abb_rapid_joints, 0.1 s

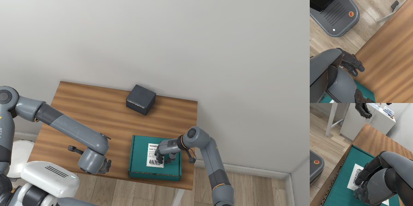R joints 41 69 -54 82 -61 73 97, 493 -232 85, -12 1 -99, -5 100 2, 6, tips 16 36 123, 24 58 124, 6 59 125, -14 58 121. L joints 93 46 -84 127 -113 82 103, 408 15 185, 89 -1 -45, 45 -1 89, 63, tips 17 -7 124, 27 -86 125, 6 -86 125, -16 -86 121. Torso joints 636. Base. Camera -112 -246 1323, 58 9 -81, 25 -97 8
T_ROB_R: MoveAbsJ [40.7,68.8,-54.0,81.6,-60.6,73.5,96.7], vmax, fine, tool0;
T_ROB_R: g_MoveTo 6.0;
T_ROB_R: Set_thumb [16.5,35.6,123.4];
T_ROB_R: Set_index [24.5,57.7,124.4];
T_ROB_R: Set_middle [5.6,58.5,125.4];
T_ROB_R: Set_ring [-13.5,57.6,120.5];
T_ROB_L: MoveAbsJ [92.8,45.6,-84.4,126.7,-112.6,82.1,102.8], vmax, fine, tool0;
T_ROB_L: g_MoveTo 62.9;
T_ROB_L: Set_thumb [16.9,-6.7,124.0];
T_ROB_L: Set_index [27.1,-86.0,125.1];
T_ROB_L: Set_middle [5.6,-86.2,124.7];
T_ROB_L: Set_ring [-16.1,-85.9,121.4];
Set_torso [635.8];
Set_base [0.0,0.0,0.0];

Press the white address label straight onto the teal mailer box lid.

T_ROB_R: MoveAbsJ [42.8,66.7,-54.5,78.5,-60.9,74.8,96.7], vmax, fine, tool0;
T_ROB_R: g_MoveTo 6.4;
T_ROB_R: Set_thumb [17.0,36.0,123.6];
T_ROB_R: Set_index [24.3,58.1,124.5];
T_ROB_R: Set_middle [5.6,57.5,124.4];
T_ROB_R: Set_ring [-14.0,57.5,120.5];
T_ROB_L: MoveAbsJ [92.7,45.6,-84.5,126.6,-112.6,82.0,102.7], vmax, fine, tool0;
T_ROB_L: g_MoveTo 63.0;
T_ROB_L: Set_thumb [17.0,-6.8,124.0];
T_ROB_L: Set_index [27.6,-86.1,125.1];
T_ROB_L: Set_middle [5.6,-86.0,124.7];
T_ROB_L: Set_ring [-15.8,-85.3,121.4];
Set_base [0.1,0.0,0.0];
